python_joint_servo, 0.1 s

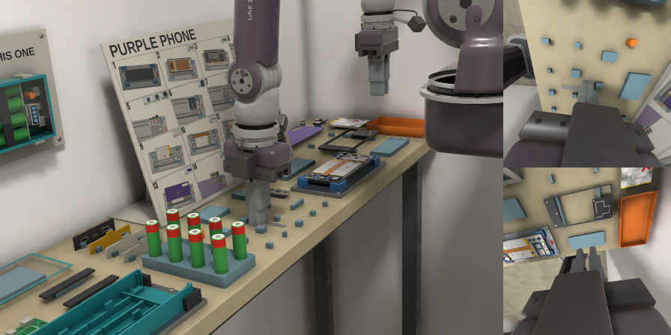R joints 12 13 31 111 0 26 -12, 371 -256 127, -1 0 -100, 0 -100 0, 12. L joints 1 32 35 105 1 4 85, 387 195 12, 5 0 -100, 100 -5 5, 0. Torso joints 773. Base. Camera -138 954 394, 54 -78 -31, -83 -55 -7
right.servo_j([0.210, 0.224, 0.543, 1.935, -0.006, 0.446, -0.206])
right.gripper.move(0.012)
left.servo_j([0.020, 0.560, 0.614, 1.839, 0.016, 0.074, 1.481])
left.gripper.move(0.000)
torso.move(0.773)
base.move(0.000, 0.000, 0.000)

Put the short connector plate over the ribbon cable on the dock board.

right.servo_j([0.209, 0.224, 0.542, 1.934, -0.006, 0.447, -0.206])
left.servo_j([0.022, 0.555, 0.624, 1.852, 0.008, 0.062, 1.485])
